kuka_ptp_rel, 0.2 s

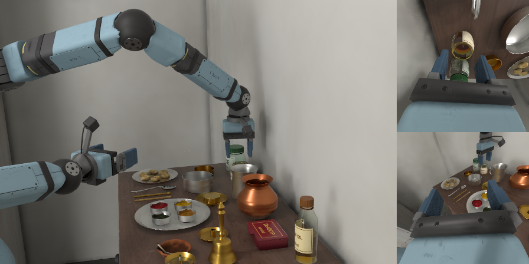R joints 72 -1 -98 86 -144 -11 -144, 451 308 195, -11 99 0, 99 11 0, 92. L joints 106 17 129 73 58 56 50, 542 742 97, 0 0 -100, -82 -57 0, 56. Torso joints 275. Camera 1239 -443 507, -57 79 -24, 82 57 -4

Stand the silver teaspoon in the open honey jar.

R: PTP_REL {A1 0.03, A2 -0.06, A3 -0.06, A4 -0.11, A5 0.02, A6 -0.06, A7 0.05}
L: PTP_REL {A1 4.16, A2 -3.57, A3 -1.69, A4 6.84, A5 -1.17, A6 -1.72, A7 -5.65}
L: GRIP(53.0)
